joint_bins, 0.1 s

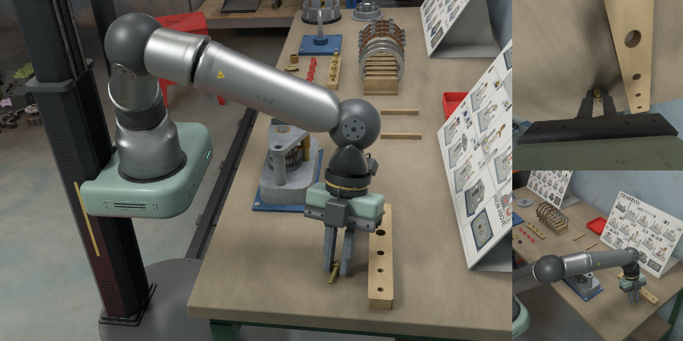R joints 67 48 55 84 -61 74 -73, 502 -401 16, -10 -33 -94, 96 -29 0, 16. Torso joints 341. Camera 550 -1071 638, -20 81 -55, 98 18 -9

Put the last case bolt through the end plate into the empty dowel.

131 125 130 129 131 128 125 1 128
